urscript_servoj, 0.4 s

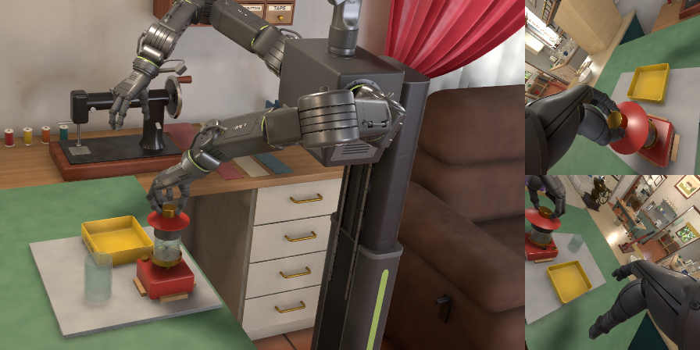R joints 127 65 -125 126 80 -48 34, 472 -202 1145, 0 0 -100, 87 49 0, 81, tips 13 -11 103, 20 89 104, 5 90 105, -8 34 56, -18 33 50. L joints 115 41 -129 125 55 -40 69, 466 89 1063, -1 0 -100, -84 55 1, 24, tips 12 -21 104, 20 -58 106, 5 -57 105, -9 -36 47, -18 -35 43. Torso joints 829. Base. Camera 906 1367 1793, -41 -81 -42, -91 40 11
servoj([2.2084, 1.1430, -2.1887, 2.1919, 1.4042, -0.8359, 0.6001]) # right
rq_move(0) # right
set_thumb([0.013, -0.011, 0.103]) # right
set_index([0.020, 0.089, 0.104]) # right
set_middle([0.005, 0.090, 0.105]) # right
set_ring([-0.008, 0.034, 0.056]) # right
set_little([-0.018, 0.033, 0.050]) # right
servoj([2.0090, 0.7202, -2.2492, 2.1801, 0.9576, -0.7033, 1.1965]) # left
rq_move(179) # left
set_thumb([0.012, -0.021, 0.104]) # left
set_index([0.020, -0.058, 0.106]) # left
set_middle([0.005, -0.057, 0.105]) # left
set_ring([-0.009, -0.036, 0.047]) # left
set_little([-0.018, -0.035, 0.043]) # left
set_torso([0.829])
set_base([0.000, 0.000, 0.0000])

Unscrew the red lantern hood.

servoj([2.2071, 1.1434, -2.1895, 2.1907, 1.4036, -0.8345, 0.5987]) # right
set_thumb([0.013, -0.010, 0.103]) # right
set_ring([-0.008, 0.034, 0.055]) # right
servoj([1.9499, 0.4522, -2.1412, 2.1553, 1.0476, -1.3664, 2.1568]) # left
rq_move(226) # left
set_thumb([0.015, -0.034, 0.101]) # left
set_index([0.019, -0.049, 0.103]) # left
set_middle([0.005, -0.052, 0.103]) # left
set_little([-0.018, -0.035, 0.042]) # left
set_base([0.000, 0.000, 0.0001])
